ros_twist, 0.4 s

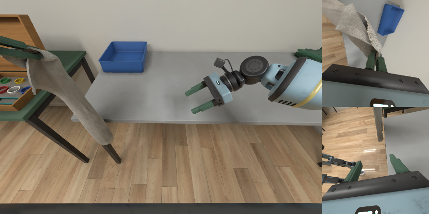R 511 -115 184, -10 82 -56, 99 12 1, 80. L 494 319 375, 74 -26 -62, 65 0 76, 6. Base. Head 0 49. Camera 189 0 517, 66 0 -75, 0 -100 0

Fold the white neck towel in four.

right_twist: {linear: {x: 0.000, y: 0.000, z: 0.000}, angular: {x: 0.00, y: 0.00, z: 0.00}}
right_gripper: {position: 0.080}
left_twist: {linear: {x: 0.004, y: 0.000, z: -0.108}, angular: {x: 0.00, y: 0.13, z: 0.00}}
left_gripper: {position: 0.007}
cmd_vel: {linear: {x: 0.000, y: 0.000}, angular: {z: 0.000}}
head: {pan: 0.00, tilt: 0.00}
